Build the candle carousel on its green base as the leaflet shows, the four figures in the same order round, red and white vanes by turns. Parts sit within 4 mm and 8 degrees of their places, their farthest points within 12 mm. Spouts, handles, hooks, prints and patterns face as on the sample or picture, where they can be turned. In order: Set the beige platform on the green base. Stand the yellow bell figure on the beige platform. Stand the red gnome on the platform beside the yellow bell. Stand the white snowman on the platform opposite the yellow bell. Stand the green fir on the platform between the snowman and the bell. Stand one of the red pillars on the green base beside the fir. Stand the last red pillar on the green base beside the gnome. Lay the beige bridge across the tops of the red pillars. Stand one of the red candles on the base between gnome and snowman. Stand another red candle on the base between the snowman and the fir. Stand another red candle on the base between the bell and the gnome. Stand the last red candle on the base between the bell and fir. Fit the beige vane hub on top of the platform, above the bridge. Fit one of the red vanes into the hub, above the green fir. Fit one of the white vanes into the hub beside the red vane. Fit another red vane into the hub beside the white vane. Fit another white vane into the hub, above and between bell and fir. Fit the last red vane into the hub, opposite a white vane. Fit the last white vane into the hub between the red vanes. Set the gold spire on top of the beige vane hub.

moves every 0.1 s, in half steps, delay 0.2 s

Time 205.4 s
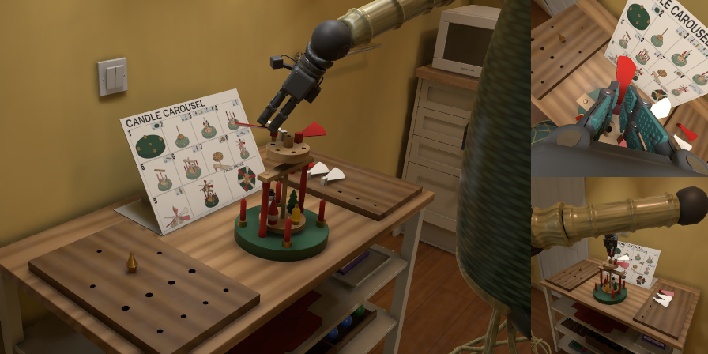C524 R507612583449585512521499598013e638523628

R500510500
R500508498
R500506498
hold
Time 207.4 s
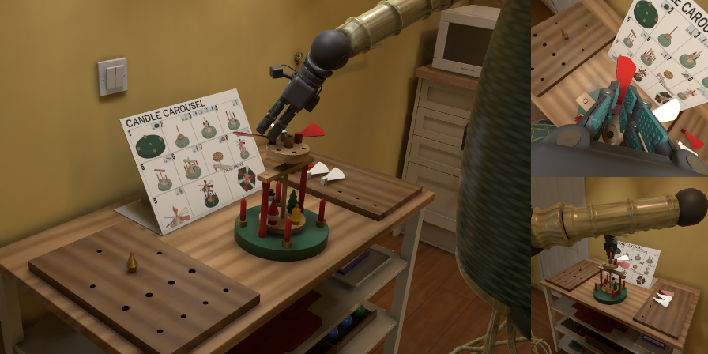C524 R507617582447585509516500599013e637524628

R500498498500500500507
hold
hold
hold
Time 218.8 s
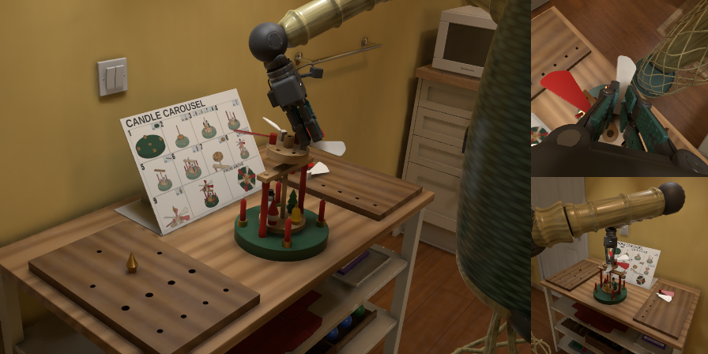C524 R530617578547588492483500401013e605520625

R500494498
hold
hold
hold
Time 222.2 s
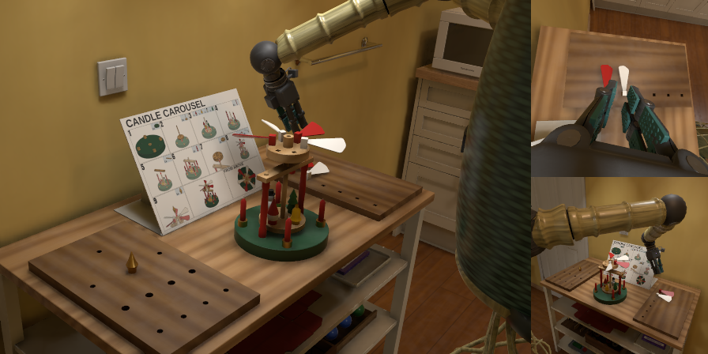C524 R529641661541586530561499421020e608531627

R505578514500478502500
R502556504502486502500
R500534498502492502500
R500514496
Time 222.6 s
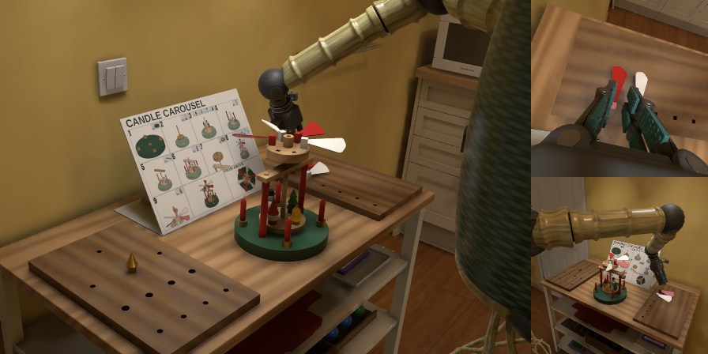C524 R531660669534587536574499433020e606539628

hold
R500500500
R500500500
R498500498
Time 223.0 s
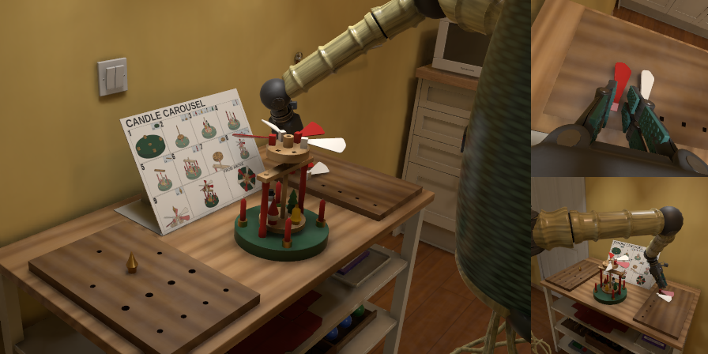C524 R531665669532586538577500436020e605541627

hold
R500502498500500500508
R504512502
R502522502500498500500
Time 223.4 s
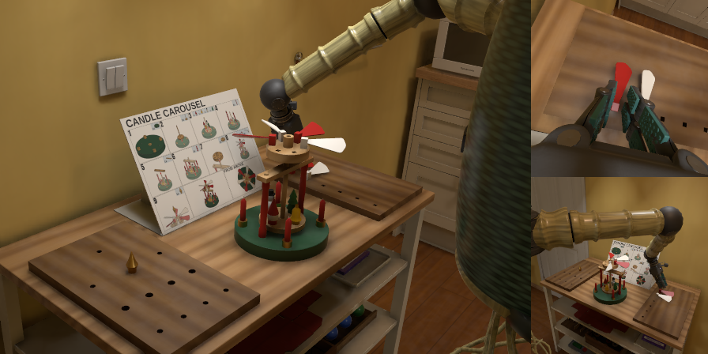C524 R531665669532587538577500436020e605541627

R500530500
R500528500
R500520500
R500510498
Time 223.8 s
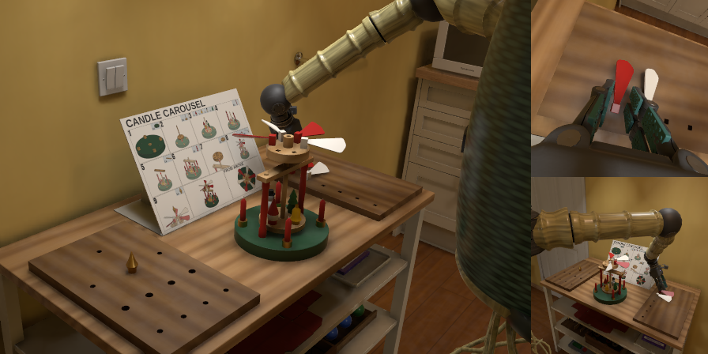C524 R531670670532587538577500436028e603543627

hold
hold
R500498498
hold
R500498498500500500472
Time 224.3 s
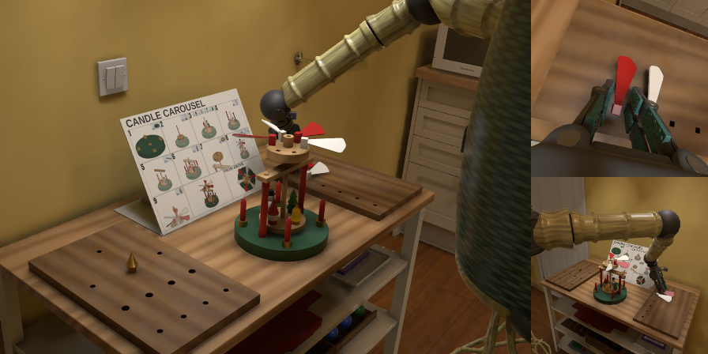C524 R531673670532587538577500436028e601545627

hold
hold
hold
hold
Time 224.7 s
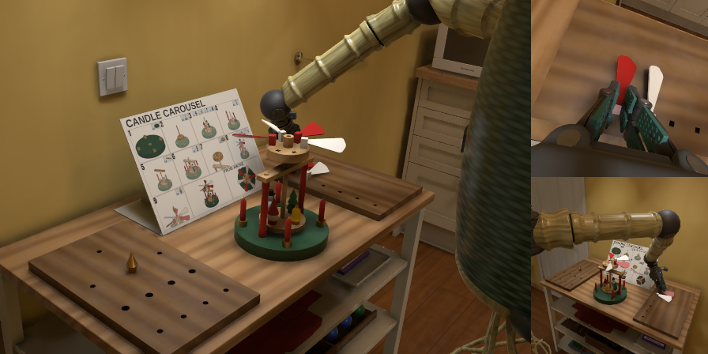C524 R531673670532587538577500436013e602545627

hold
R500486498
R500468498
R500444498500508500500
R502426496500518500500
R501416494500528500500
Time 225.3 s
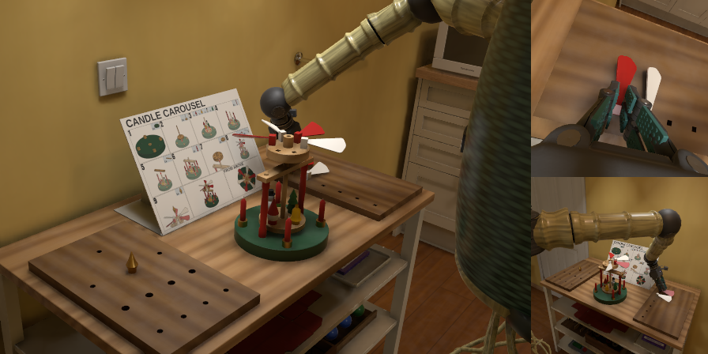C524 R531670670532587539577500437013e603543627

R501412490500534498500
R498410484500538498500e506472499
R498410478502540498500e508476499
R497412470500540498500
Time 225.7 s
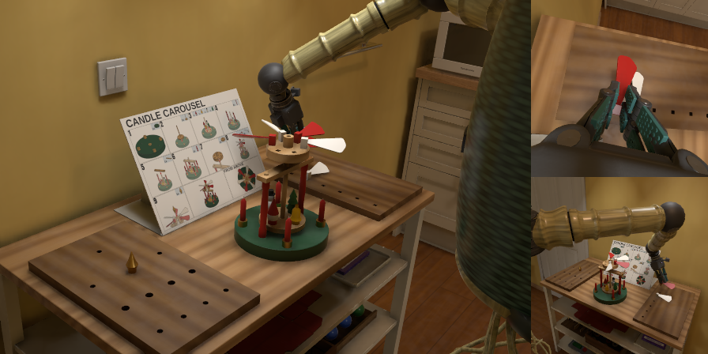C524 R531652669538587532564500423013e607536628

R498416464500540498500
R497420456500540498500
R496426446500540498500
R495432436500540498500
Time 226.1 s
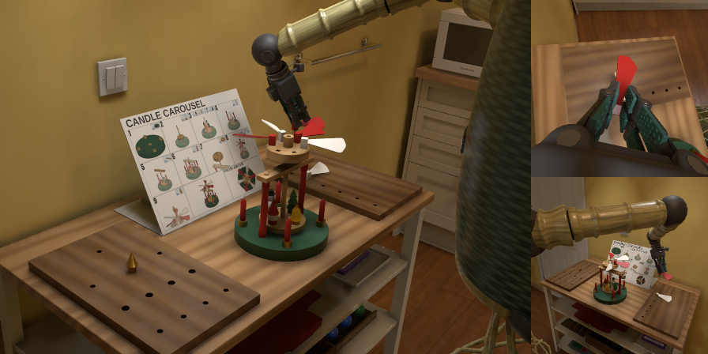C524 R531634663546587520539500408013e609530627

R495440428500538498500
R494450422498538498500
R493458416498540498500
R493466414498540498500
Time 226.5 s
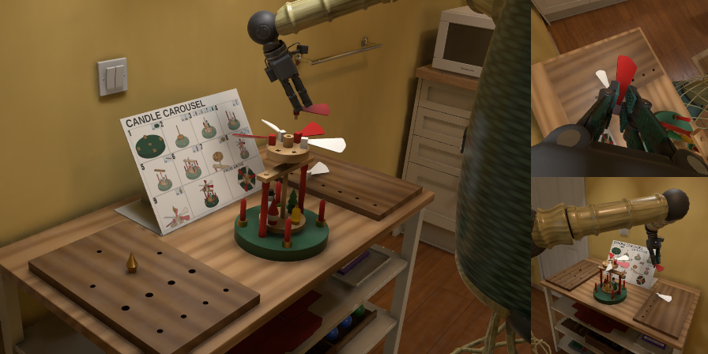C524 R530619650550586506511501401013e611525627

R493470412498540498500
R493472410498540498500e508498501
R493472410500540498500e510498501
R493472410500540498500e512498501
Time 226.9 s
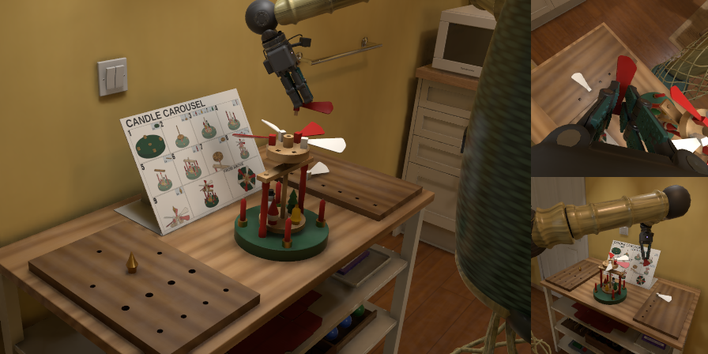C524 R529611632550586491482500402013e613522627

R491472408498540498500
R491472410498540500500
R493474410498540500500
R493474410498540500500
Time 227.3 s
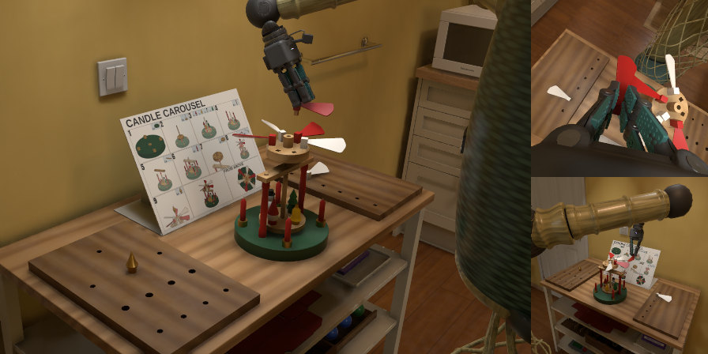C524 R527605613546586477455501411013e615521627

R493476408498540498500
R491482408498540498500
R493492408498540500500
R493506410498540500500
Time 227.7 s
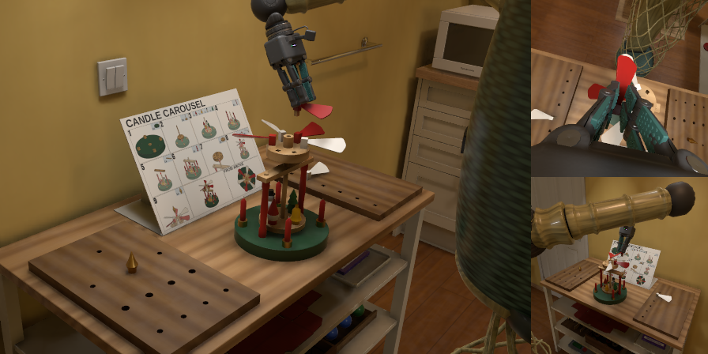C524 R525600594537586465431501428013e619519627

R493522416498538500500e513516505
R494538440498534500500e509522505
R494548464498528500500
R496542484498520500500
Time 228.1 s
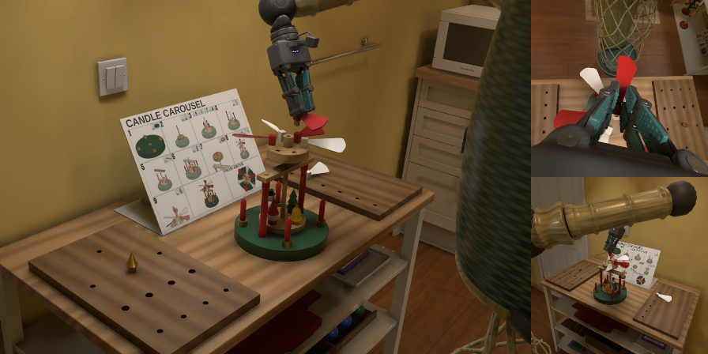C524 R523601575526586456413501450013e621520627

R499532494
R500518498500504502500
R500508498
R500504498
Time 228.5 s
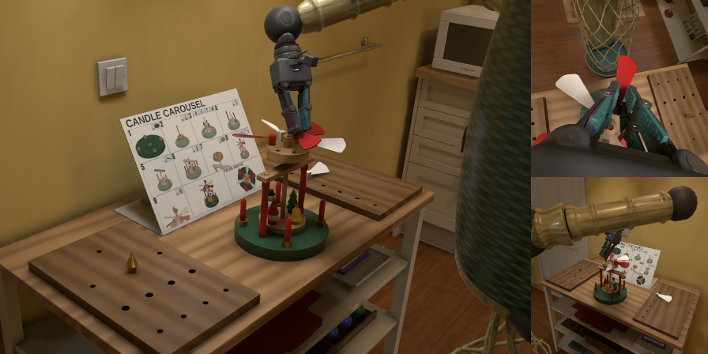C524 R523610571519585451407500463013e622523628

hold
hold
hold
hold
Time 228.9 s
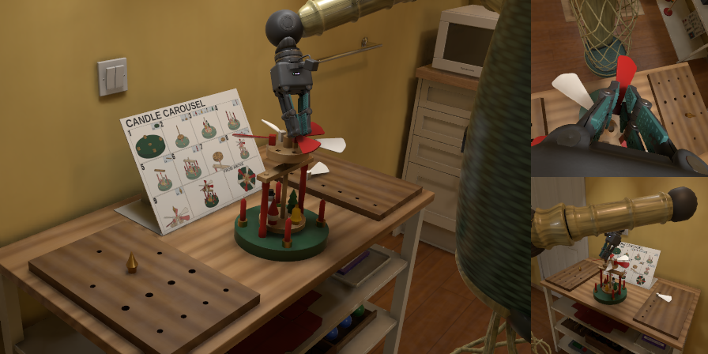C524 R523611570518585451407500464013e622523628

R497502494500500496500
R495506492501502494500
R495508494
R498508496
R500508498
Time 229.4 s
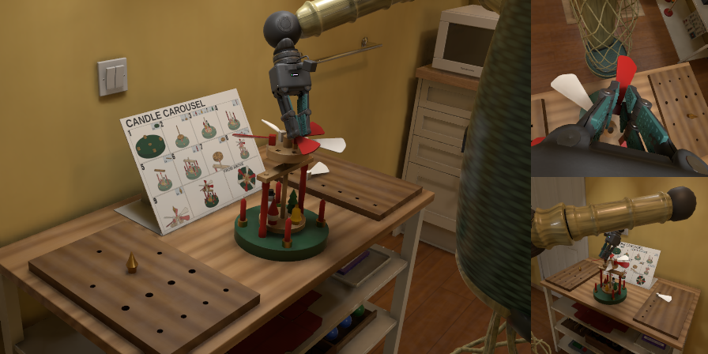C524 R522612570520585452407502465013e620523628

R502508500
R500508498
R500506498
hold
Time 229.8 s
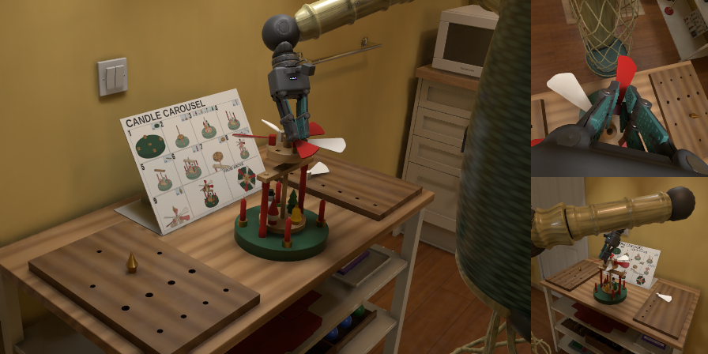C524 R522614570520585452406502465013e619523628

hold
hold
hold
R502512496506500503500
R503524494511500507500
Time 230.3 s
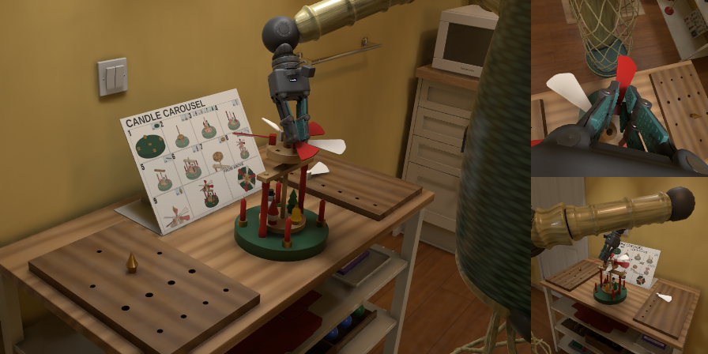C524 R522615570520585452406502465013e619524628

R502524496
R500522500502500502500
R500520502
R500512502
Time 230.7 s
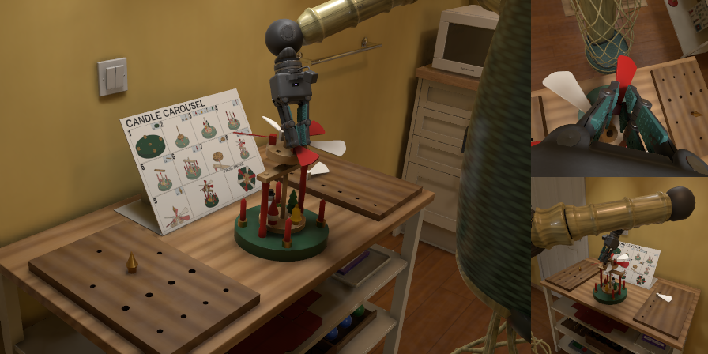C524 R523617569518588456406501465013e619523628

R500502502496500498500
R498492502490500497500
R498490502492500497500
hold
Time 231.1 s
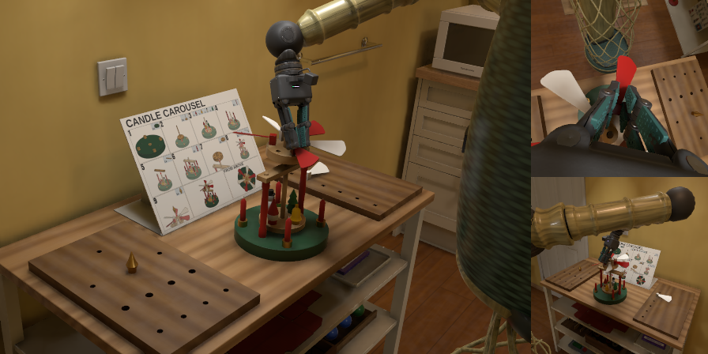C524 R523618569517588455407500465013e619524628

hold
hold
hold
hold
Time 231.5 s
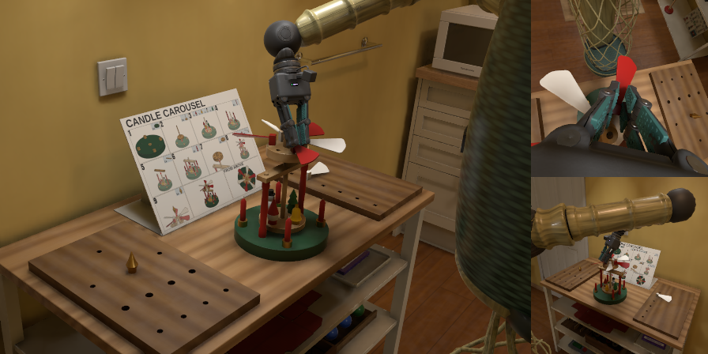C524 R523617569519586452407500464013e619524628

hold
hold
R500498498502500500510
R500498498500500500507
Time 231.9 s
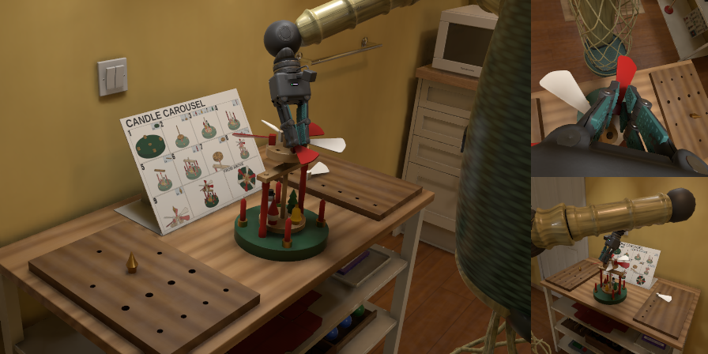C524 R522617570519586452407500464013e619524628

R500498498500500500500
hold
hold
hold
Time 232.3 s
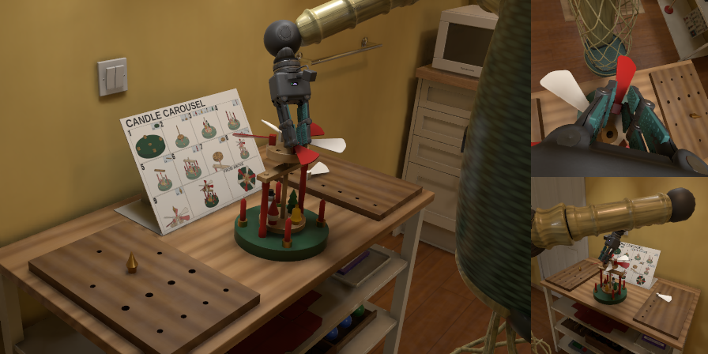C524 R522617569519586452407500464020e619524628

hold
R500484500
R500468502500498500500
R500456516500486500500
R498454534502472500500
R496472557502464500500
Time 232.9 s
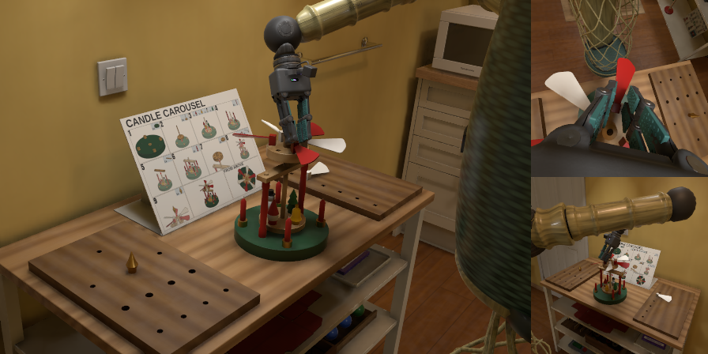C524 R522614570519586452407500464020e620523628

R495494571500462500500e478502498
R496508577500462500500
R498516577500462500500
R498520575500462500500
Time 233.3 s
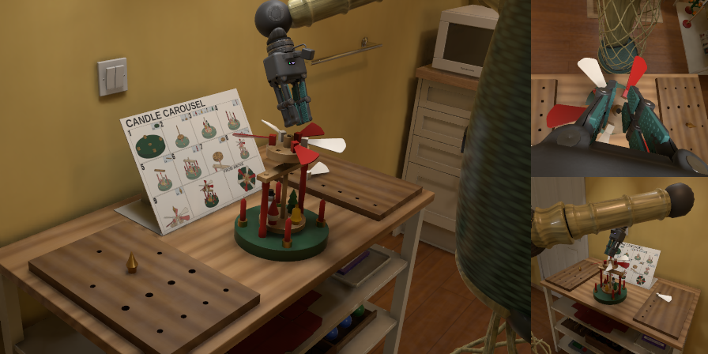C524 R522607581529586458418500443020e617521627

R497522573502462500500
R499522572502462500500
R504524574502462502500
R508524576502462502500
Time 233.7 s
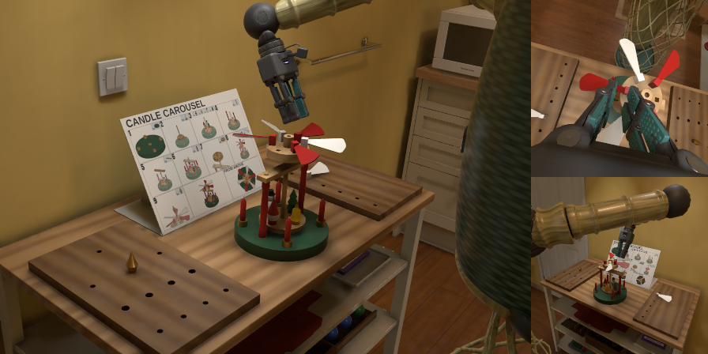C524 R522611598540586468437500422020e611522627

R512524575502462500500
R514524573500462500500e494512501
R517524571500460500500e502512502
R521524570502460502500e508510503
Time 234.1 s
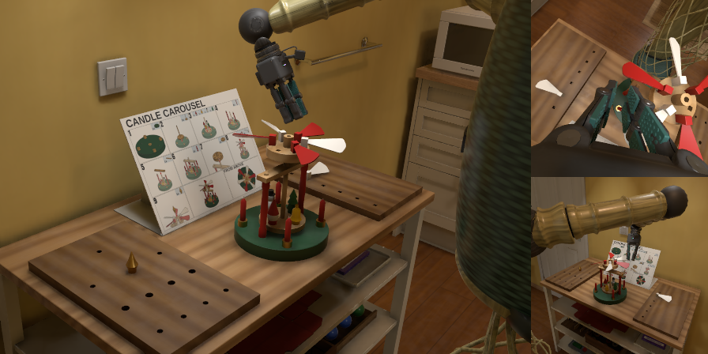C524 R523616615547586480461500408020e608523626

R525524570502462502500
R529522569502462502500
R531524569502462500500
R533528565500462500500
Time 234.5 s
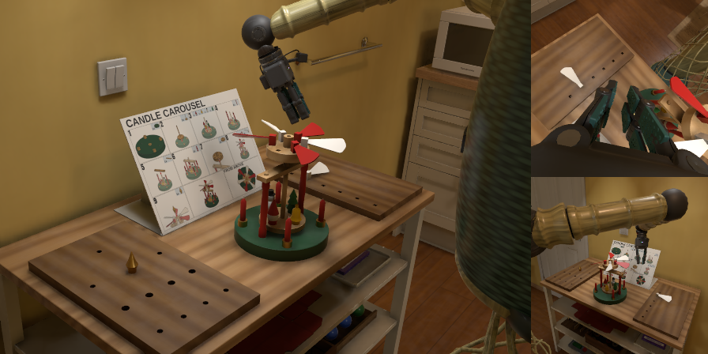C524 R528622630550586494489499401020e609526627

R533532563500462500500
R530538559502462502500
R528548553502462502500
R523556544500462500500
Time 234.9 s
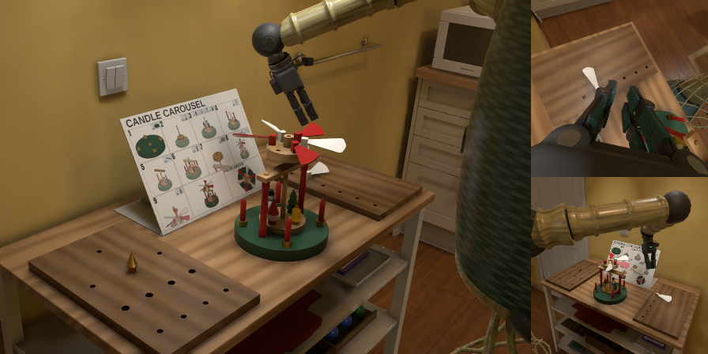C524 R535627645550586507517499401020e614527628

R520564538500462500500
R515568531500462502500
R512572523500462502500e508526503
R510574515500462502500e506530503
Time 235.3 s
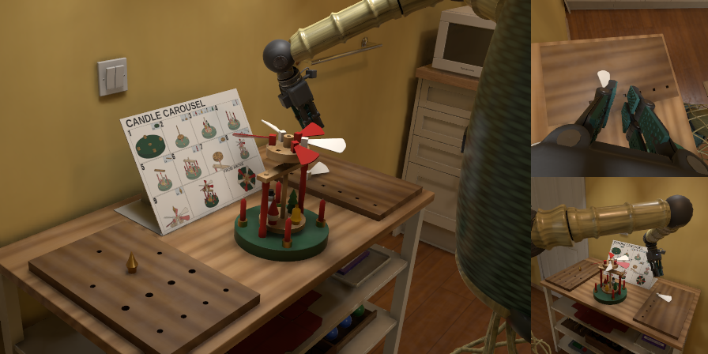C524 R540639656546586521544499410020e617531628

R507574509500462502500
R503564506500466502500
R500554502500472502500
R500538498500482502500
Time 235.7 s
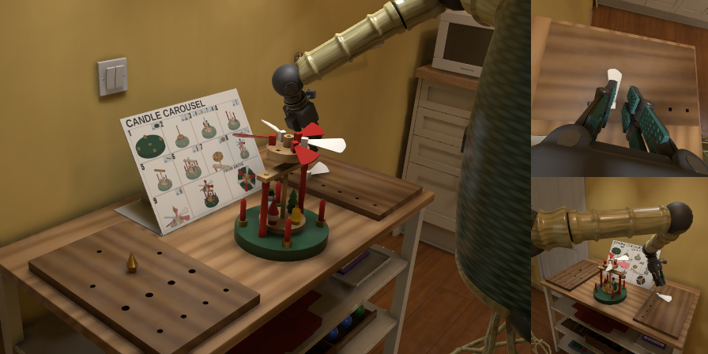C524 R542655660538587532567499426020e618536629

R500524498
R500510498500498500500
R500502498500498500500
hold
